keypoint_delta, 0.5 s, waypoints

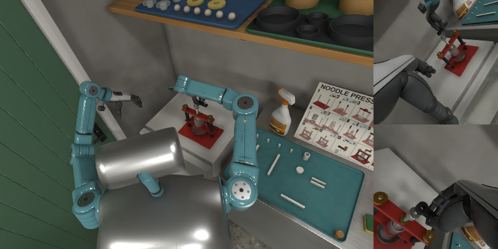R -51 769 799, -1 100 -1, 60 1 80, 12, tips 14 33 124, 22 60 125, 5 61 125. L -397 715 732, 0 100 0, -84 0 -54, 96, tips 15 12 123, 21 -106 124, 4 -106 125. Base. Camera 986, -12 76 64, 99 15 0

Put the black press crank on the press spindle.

R501502499506500511492499492t503526490i498485494m500488494 L500500500 B500500500
